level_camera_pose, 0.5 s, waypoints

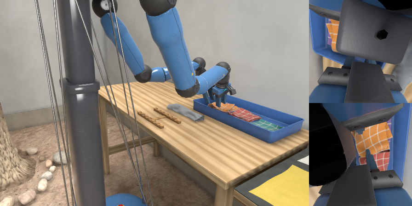R 380 408 1207, 16 92 35, 79 -33 51, 32. L 331 405 1261, 37 93 3, -76 33 -56, 31. Base. Camera 478, 0 32 95, 100 -1 0
R595602552516592535579467551032 L583601565537593503424533444031 B500500500

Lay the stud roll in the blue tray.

R595589552514593534580469551032 L583589565536593502423531444031
